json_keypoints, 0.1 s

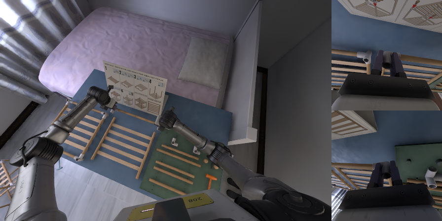R 393 -9 78, 13 24 -96, -48 -84 -27, 20. L 571 296 88, 0 0 -100, -50 -87 0, 20. Base. Camera 215 -10 784, 36 -6 -93, -17 -98 0
{"right": {"points": [377.6, -36.9, 193.3, 402.5, 8.1, 83.0, 383.5, -25.3, 72.3]}, "left": {"points": [570.6, 296.1, 208.2, 560.8, 278.2, 88.2, 580.6, 312.9, 88.1]}, "base": [0.0, 0.0, 0.000]}

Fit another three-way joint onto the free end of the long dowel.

{"right": {"points": [389.6, -14.6, 202.2, 400.7, 5.0, 83.9, 390.9, -12.3, 81.8]}, "left": {"points": [570.5, 295.8, 208.2, 565.2, 286.0, 88.2, 575.4, 303.9, 88.1]}, "base": [0.1, 0.0, 0.000]}
